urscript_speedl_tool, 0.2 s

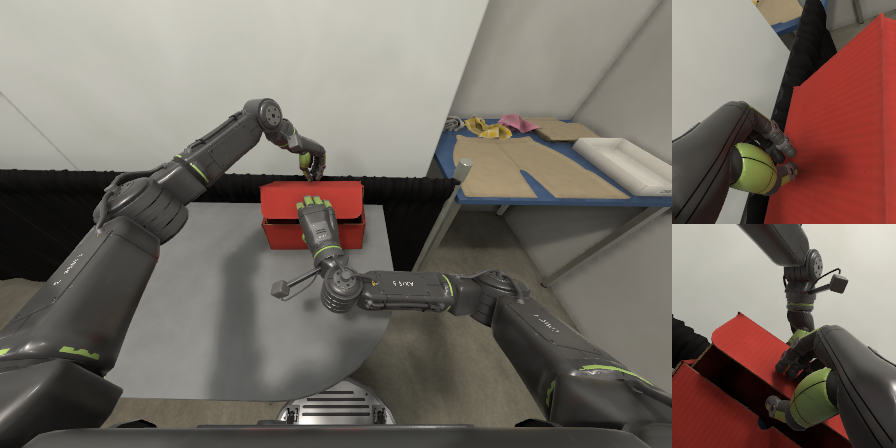R -75 401 379, -26 61 75, -19 -80 58, 29, tips 15 25 124, 21 69 125, 4 69 125, -13 70 122, -28 71 109. L -66 401 549, 0 100 -1, -81 -1 -59, 5, tips 15 -37 124, 21 -57 126, 4 -57 125, -12 -58 122, -28 -60 109. Base. Head 0 48. Camera 1361, 0 74 67, 100 0 0

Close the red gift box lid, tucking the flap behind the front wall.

speedl(in_tool([-0.004, -0.013, 0.025, -0.01, 0.02, 0.00]), a=5) # right
rq_move(175) # right
set_thumb([0.000, 0.000, 0.000]) # right
set_index([0.000, 0.000, 0.000]) # right
set_middle([0.000, 0.000, 0.000]) # right
set_ring([0.000, 0.000, 0.000]) # right
set_little([0.000, 0.000, 0.000]) # right
speedl(in_tool([0.000, 0.000, 0.000, 0.04, 0.03, 0.00]), a=5) # left
rq_move(238) # left
set_thumb([0.000, 0.000, 0.000]) # left
set_index([0.000, 0.000, 0.000]) # left
set_middle([0.000, 0.000, 0.000]) # left
set_ring([0.000, 0.000, 0.000]) # left
set_little([0.000, 0.000, 0.000]) # left
set_base([0.000, 0.000, 0.00])
set_head([0.00, 0.00])
